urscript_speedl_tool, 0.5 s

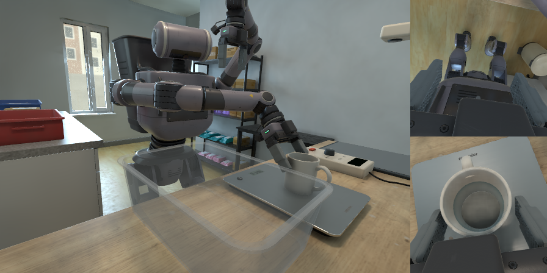R 262 195 545, 38 74 -55, -82 0 -57, 94. L 96 -81 801, 0 100 0, -76 0 -64, 94. Camera 292, 1 23 97, 100 -4 0

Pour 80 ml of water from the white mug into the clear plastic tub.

speedl(in_tool([-0.003, 0.000, 0.068, 0.00, 0.07, 0.00]), a=5) # right
rq_move(0) # right
speedl(in_tool([0.000, 0.000, 0.000, 0.00, 0.00, 0.00]), a=5) # left
rq_move(0) # left
